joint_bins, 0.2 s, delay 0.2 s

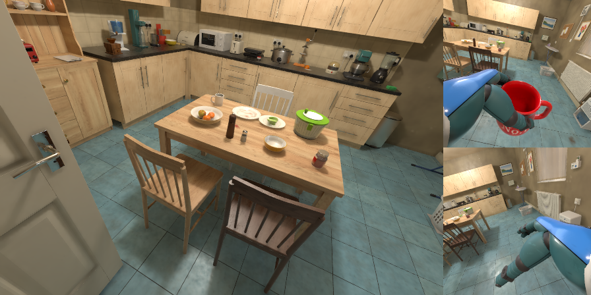R joints -13 51 -8 136 -154 42 -88, 478 -202 171, 39 73 -56, 88 -47 0, 96, tips 15 -12 123, 21 106 124, 4 106 125. L joints -2 56 -4 130 -141 49 -94, 528 238 205, 37 -69 -62, -88 -47 0, 75, tips 14 -3 125, 21 -91 125, 4 -95 126. Torso joints 754. Base. Camera 1026 1025 525, 74 32 -58, 47 -88 12

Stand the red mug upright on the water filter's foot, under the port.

129 128 128 127 128 128 128 255 128 128 128 128 128 128 128 128 128 129 128 128 127 128 128 128 162 128 128 128 128 128 128 128 128 128 128 176 129 129
